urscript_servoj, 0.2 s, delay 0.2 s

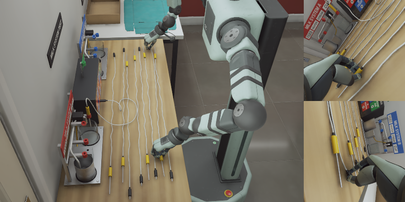R joints 103 55 -20 108 -50 30 -102, 341 -446 14, 14 -31 -94, 93 37 1, 2, tips 11 28 105, 15 48 106, 5 37 55, -9 32 49. L joints 47 83 74 122 -7 39 -93, 337 331 12, -1 1 -100, -100 1 1, 7, tips 13 -31 103, 19 -51 105, 5 -51 104, -9 -37 47. Torso joints 834. Base. Camera 437 1113 1039, -6 -73 -68, -100 7 1
servoj([1.8024, 0.9681, -0.3543, 1.8866, -0.8676, 0.5163, -1.7810]) # right
rq_move(248) # right
set_thumb([0.011, 0.028, 0.105]) # right
set_index([0.015, 0.048, 0.106]) # right
set_middle([0.005, 0.037, 0.055]) # right
set_ring([-0.009, 0.032, 0.049]) # right
servoj([0.8224, 1.4559, 1.2927, 2.1333, -0.1180, 0.6778, -1.6284]) # left
rq_move(231) # left
set_thumb([0.013, -0.031, 0.103]) # left
set_index([0.019, -0.051, 0.105]) # left
set_middle([0.005, -0.051, 0.104]) # left
set_ring([-0.009, -0.037, 0.047]) # left
set_torso([0.834])
set_base([0.000, 0.000, 0.0000])

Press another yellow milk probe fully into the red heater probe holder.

servoj([1.7987, 0.9669, -0.3494, 1.8829, -0.8634, 0.5159, -1.7773]) # right
rq_move(234) # right
set_thumb([0.011, 0.024, 0.105]) # right
set_index([0.013, 0.055, 0.106]) # right
set_middle([0.005, 0.037, 0.056]) # right
servoj([0.8225, 1.4539, 1.2925, 2.1308, -0.1167, 0.6779, -1.6274]) # left
rq_move(255) # left
set_thumb([0.013, -0.044, 0.098]) # left
set_index([0.019, -0.044, 0.102]) # left
set_middle([0.005, -0.043, 0.100]) # left
